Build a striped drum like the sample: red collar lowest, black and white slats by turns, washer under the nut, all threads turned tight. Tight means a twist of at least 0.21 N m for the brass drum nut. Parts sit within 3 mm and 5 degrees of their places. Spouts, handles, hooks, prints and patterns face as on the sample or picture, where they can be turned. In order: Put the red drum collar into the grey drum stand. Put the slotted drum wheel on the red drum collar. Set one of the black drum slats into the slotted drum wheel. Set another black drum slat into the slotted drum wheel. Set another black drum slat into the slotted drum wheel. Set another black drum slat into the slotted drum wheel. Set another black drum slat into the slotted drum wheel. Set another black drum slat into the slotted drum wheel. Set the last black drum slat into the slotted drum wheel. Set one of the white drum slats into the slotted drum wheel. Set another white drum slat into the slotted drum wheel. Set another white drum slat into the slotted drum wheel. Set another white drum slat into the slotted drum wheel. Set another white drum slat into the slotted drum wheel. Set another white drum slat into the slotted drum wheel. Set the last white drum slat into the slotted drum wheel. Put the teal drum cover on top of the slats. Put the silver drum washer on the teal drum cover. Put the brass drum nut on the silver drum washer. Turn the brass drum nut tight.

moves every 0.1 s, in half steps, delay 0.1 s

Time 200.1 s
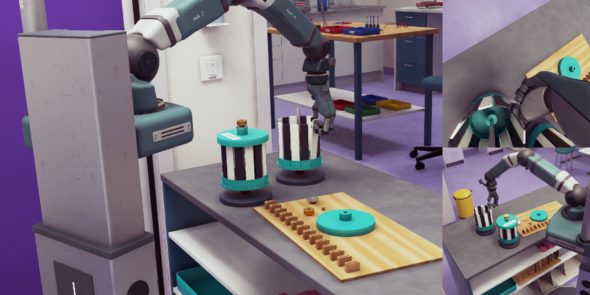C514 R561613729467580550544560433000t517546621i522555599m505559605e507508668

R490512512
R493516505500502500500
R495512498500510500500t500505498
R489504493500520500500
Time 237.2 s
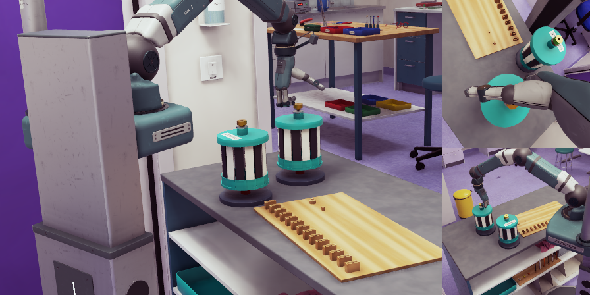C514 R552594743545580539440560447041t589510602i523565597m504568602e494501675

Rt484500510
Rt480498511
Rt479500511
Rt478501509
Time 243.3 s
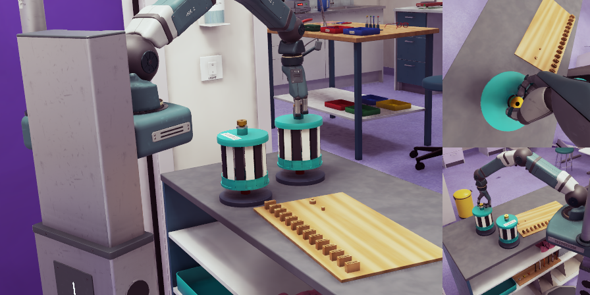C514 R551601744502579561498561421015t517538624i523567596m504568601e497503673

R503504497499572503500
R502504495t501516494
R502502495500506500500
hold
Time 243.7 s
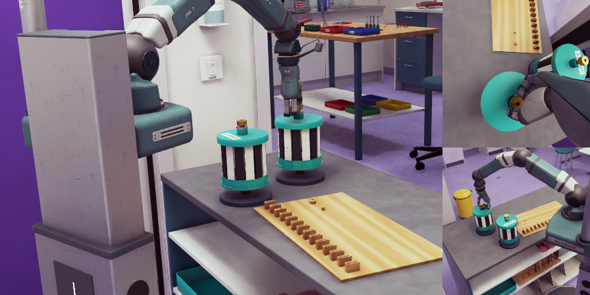C514 R552601744526580554465560428015t515538623i523567596m504568601e496503675

Rt504516494
Rt502496500i500499500
Rt504490501
Rt506489501
Rt506488501i500501500
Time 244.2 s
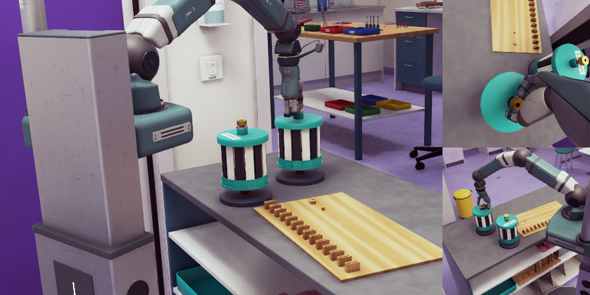C514 R552601744527580554465560428020t517532624i523566596m504568601e496503675

R500500500t500493500
Rt496499500
Rt495503499
hold
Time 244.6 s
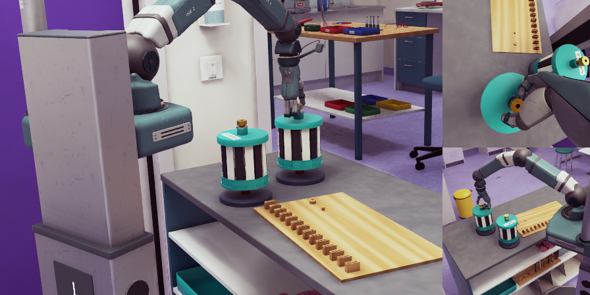C514 R552601743527580554465560428028t518524624i523567596m504568601e496503674

hold
hold
R500500500500488500500
R502500499500472500500
R504500499500436500500
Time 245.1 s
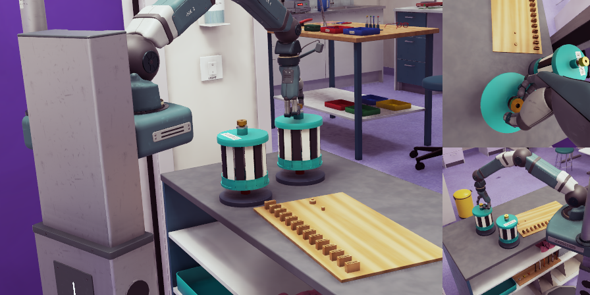C514 R552601743525580555467560427025t516527624i523567596m504568601e496503674

R504500499500402500500
R506500500500384500500
R506502500500382500500t500499500
R504500500500380500500t499497501m500501500
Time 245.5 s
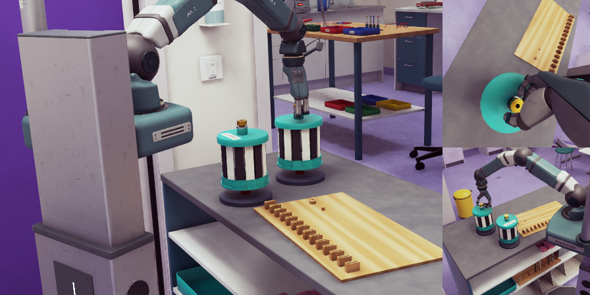C514 R551601744489580559514560421025t516527624i523567596m504568601e498503673

R503500501500378500500t499496501
R503500501500378500500
R503500503500380500500t500498500
R501500504500380500500
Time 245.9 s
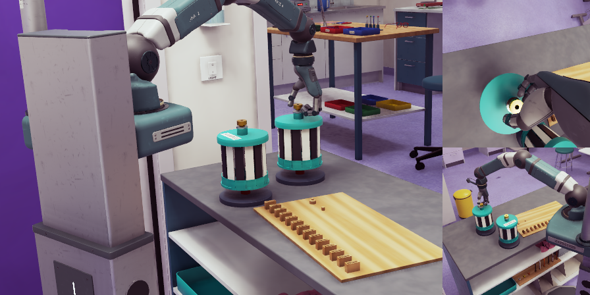C514 R550601743452580536564560452029t515524624i523567596m504569601e501508674

R500500504500380500500
R500500504502378499500
R499500503502378499500
R499500503500380500500
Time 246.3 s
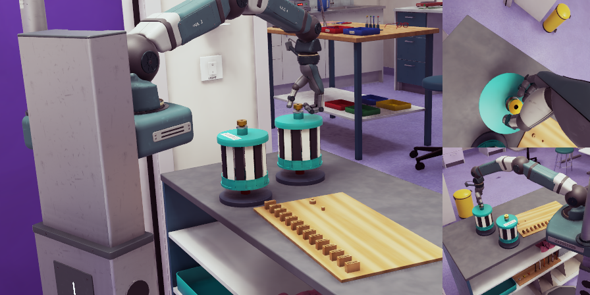C514 R550601742443580481576560526030t515523624i523567596m504569601e503517676

R497500503500380500500
R497500503500380500500
R496500501500380500500
R496500500500380500500
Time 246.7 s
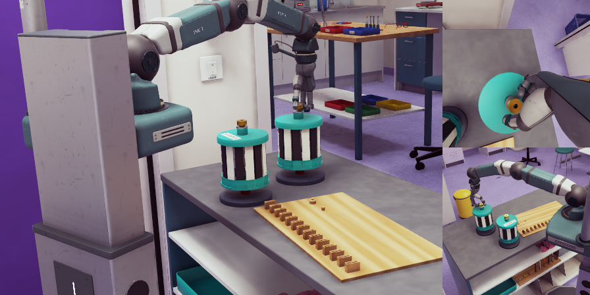C514 R551601741478580444530560574030t515523624i523567596m504569601e502524680

R496500500500380500500
R496498500500380500500
R497498499500378500500
R497500497498380501500
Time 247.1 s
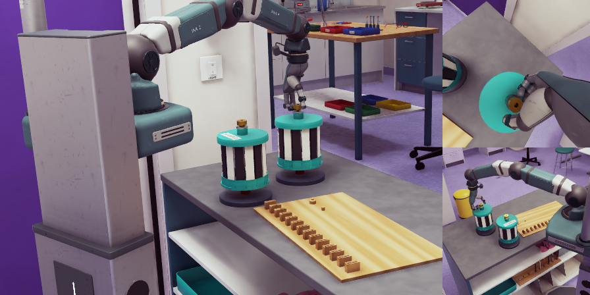C514 R552601741528580447464560571030t515523624i523567596m504569601e499521681

R497500497500380500500
R497500497500380500500
R499498496500380500500
R500500496500380500500
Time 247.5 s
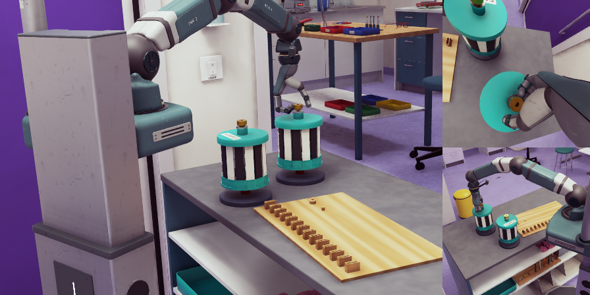C514 R553601742559580486423560519030t515523624i523567596m504569601e496512680

R500500496500384500500
R501500497498406501500
R504500500498430501500
R504500500500462500500
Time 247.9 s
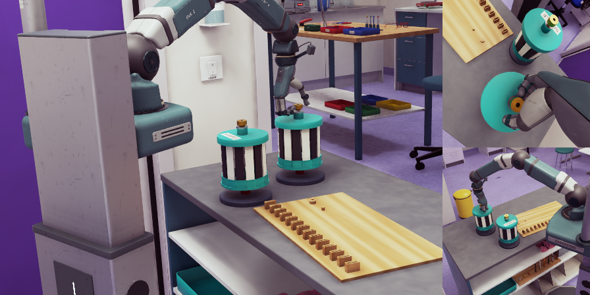C514 R553601743551580532432560458030t515523624i523567596m504569601e495506677

hold
hold
Rm500499500
Rt500508500
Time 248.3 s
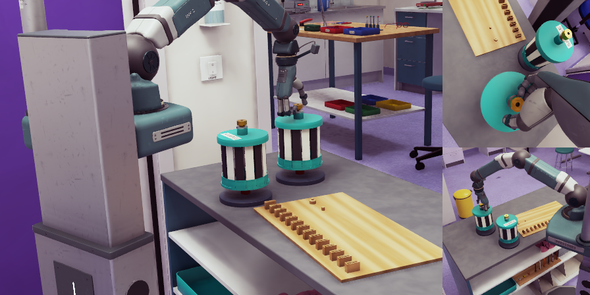C514 R552601744545580540440560447031t515523624i523567596m504569601e495505676

Rt499511500
Rt500513499
Rt501514498
Rt502515497
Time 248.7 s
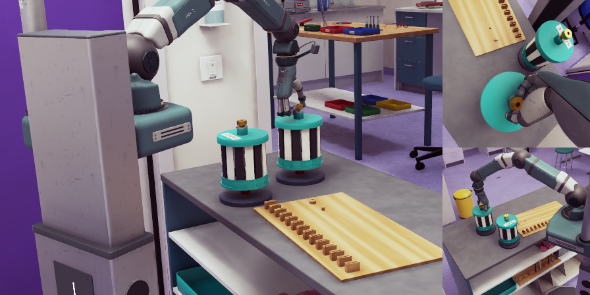C514 R552601744545580540440560447020t515534624i523567596m504569601e495505676

Rt502515496
Rt502516495i500499500
Rt501516495
Rt501516494
R502502499
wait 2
R504500499500548500500
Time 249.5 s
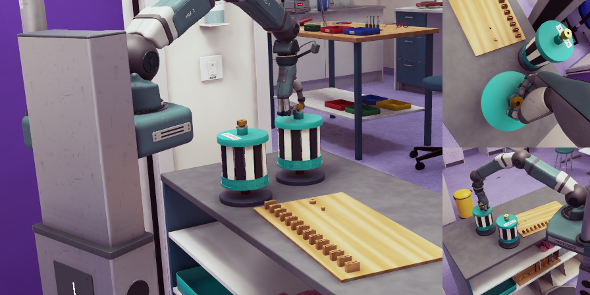C514 R553601744545580540440560447016t516539624i523569596m504570601e495505676

R504500500500594500500
R503500501500618500500
R503500501500620500500
R503500501500620500500t506513495
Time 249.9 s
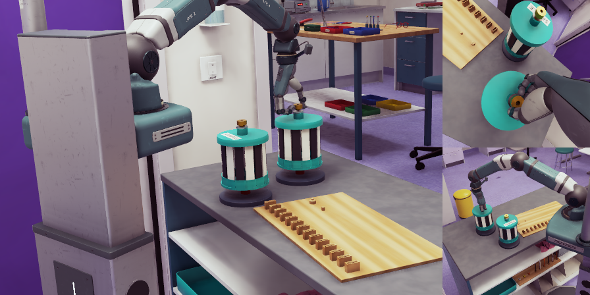C514 R554601743559580512422560484015t513540623i523569596m504570601e496509678

R503502501500620500500t507513495
R503502501500620500500t508513495
R502502499500618500500
R502500499500618500500t505512495
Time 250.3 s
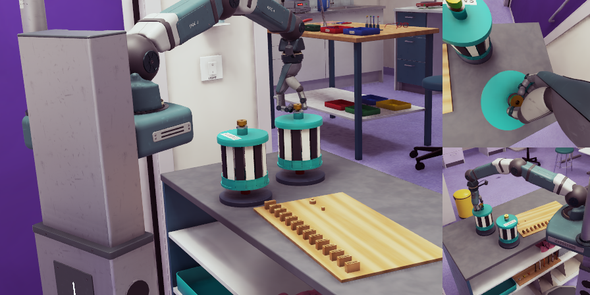C514 R554601741548580463436560548014t516540623i523569596m504569601e498518681

R502500499500618500500t503513495
R500502500502618499500
R500502500502618499500
R501500502500618500500
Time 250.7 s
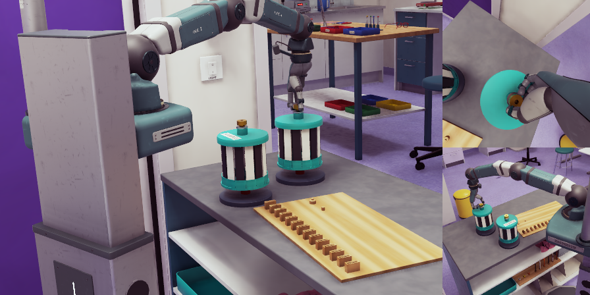C514 R553601739505580440493560579014t517540623i523569596m504568601e501524680

R501500504500618500500
R501500504500618500500
R501500504500618500500t501514495
R501500504500618500500
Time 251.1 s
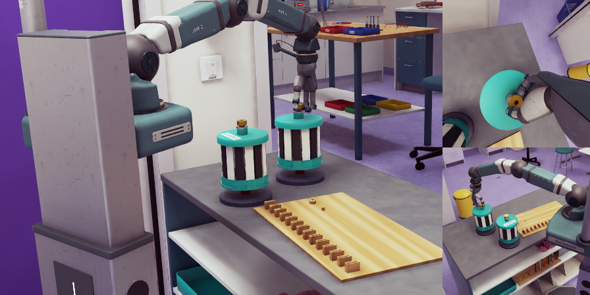C514 R550601740459580456554560558014t517539624i523568596m504568601e503521678

R503500503500620500500t501515494
R503500503500620500500t504515494
R503500503500618500500t506515495
R505500502500618500500t508514495
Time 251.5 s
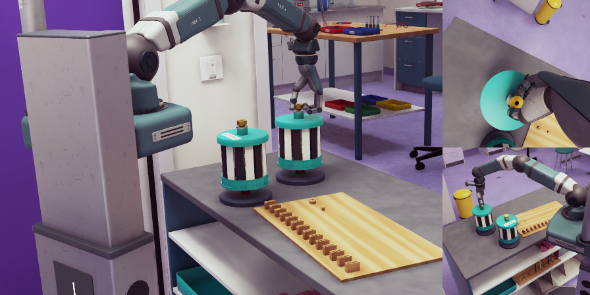C514 R549601741440580501580560498014t513539623i523568596m504568601e502512675

R505502502500618500500
R504502500500618500500
R504502500500618500500
R506500500500618500500
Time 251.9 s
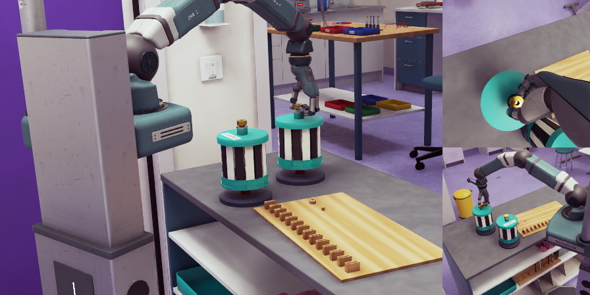C514 R549601743461580546552560439014t515539624i523568596m504568601e500505673

R506502498500618500500t504514495
R502502499500618500500
R501502497500610500500
R502502495500572500500t506514495i500498500
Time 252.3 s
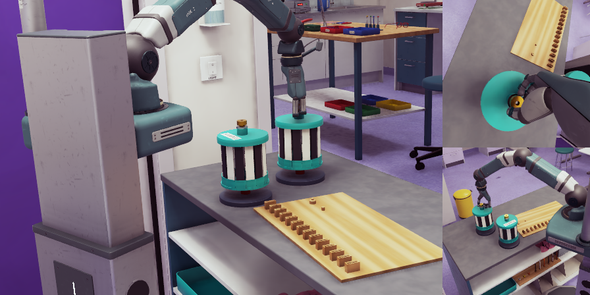C514 R551601744508580560490560421014t515539623i523568596m504569601e497503674

R504500494
Rt507514495
R504500494498500501500
hold
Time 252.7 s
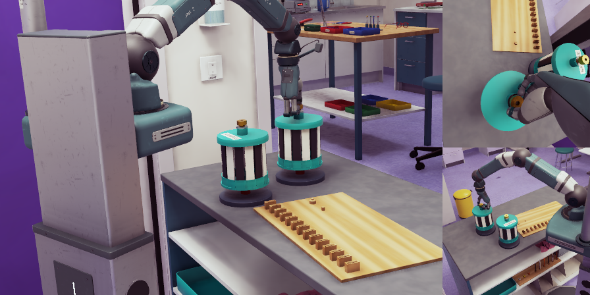C514 R552601744527580554465560428014t515539624i523568596m504569601e496503675

R504500494500500500500
Rt504514495
hold
Rt500496500i500499500
Rt503492500
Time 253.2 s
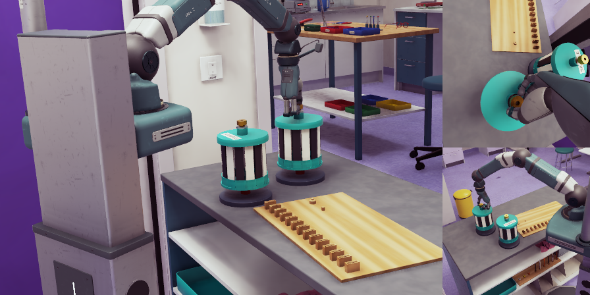C514 R552601744527580554464560428014t515539624i523568596m504569601e496503675

Rt506492500i500501500
Rt507492500i500501500
Rt503490500
Rt497492500
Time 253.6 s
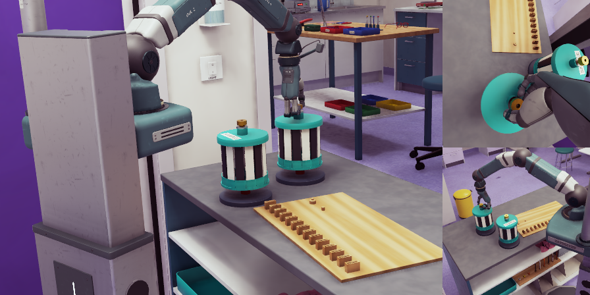C514 R552601743527580554464560429023t520531624i523568596m504569601e496503675

Rt495496500
Rt495500500
hold
hold
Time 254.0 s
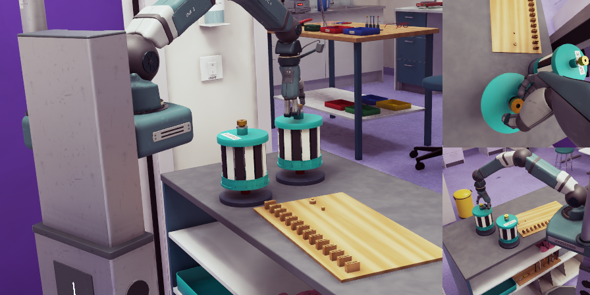C514 R552601743527580554464560428030t516524624i523568596m504569601e496503675

R501500502500486500500
R503500501500470500500
R504500500500434500500
R504500499500402500500
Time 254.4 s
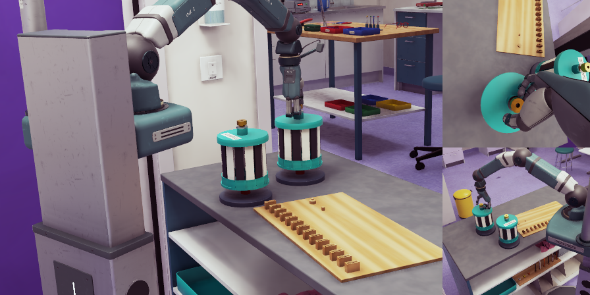C514 R552601744519580557475560424029t516524624i523568596m504569601e496503674

R506500498500382500500
R506500500500378500500
R503500501500380500500t500499500
R501500502500380500500
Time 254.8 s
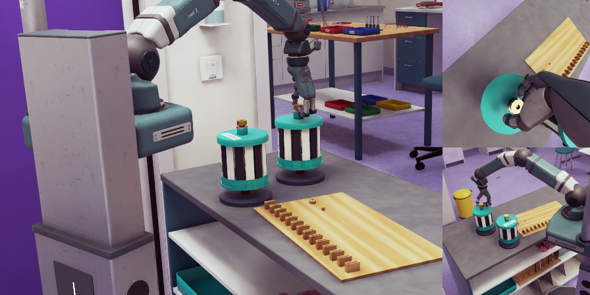C514 R551601743471580553538560430029t516524624i523568596m504568601e499504673

R503500501500380500500t500498500
R503500501500380500500
R501500502502380499500
R499500503502380499500
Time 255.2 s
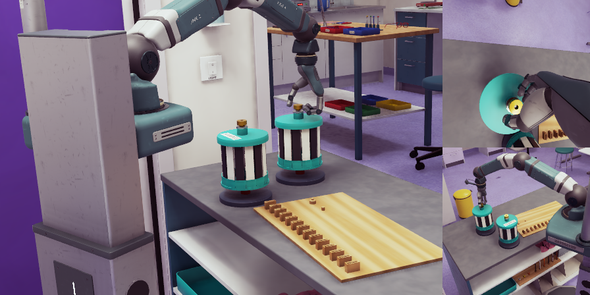C514 R550601742441580512578560483031t515523624i523568596m504568601e502511674

R499500503500378500500
R501500504500378500500
R501500504500380500500
R499500503500380500500
